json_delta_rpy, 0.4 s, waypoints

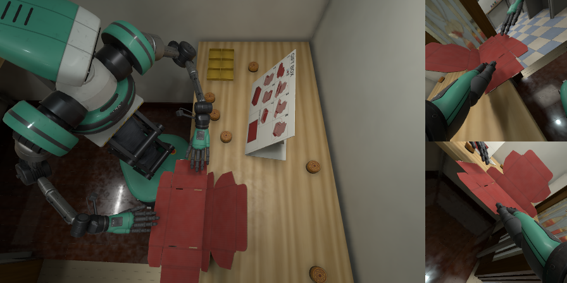R 347 -296 778, 13 11 -99, 75 64 17, 28, tips 55 104 75, 26 140 101, 5 153 102, -18 145 97, -40 123 85. L 394 98 797, 4 -17 -98, -47 87 -17, 30, tips 55 -104 74, 27 -143 97, 4 -153 102, -18 -145 98, -40 -122 85. Base. Camera 681 -152 1758, -24 32 -92, 83 55 -3

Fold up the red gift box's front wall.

{"right": {"position": {"x": -32.3, "y": -47.8, "z": -43.9}, "rotation": {"roll": -0.7, "pitch": 1.2, "yaw": -2.1}, "grip": 0.30, "thumb": {"thumb_x": 0.1, "thumb_y": -0.1, "thumb_z": 0.0}, "index": {"index_x": 0.1, "index_y": 3.7, "index_z": -4.8}, "middle": {"middle_x": 0.0, "middle_y": 0.1, "middle_z": -0.1}, "ring": {"ring_x": -0.1, "ring_y": 0.0, "ring_z": 0.1}, "little": {"little_x": 0.0, "little_y": -0.7, "little_z": 0.0}}, "left": {"position": {"x": 45.7, "y": -96.8, "z": -9.5}, "rotation": {"roll": 2.0, "pitch": -4.3, "yaw": 2.7}, "thumb": {"thumb_x": -0.4, "thumb_y": -0.2, "thumb_z": 0.2}, "index": {"index_x": 0.0, "index_y": 0.0, "index_z": -0.1}}, "base": {"forward": 0.2, "left": 0.0, "turn_left": 0.0}}
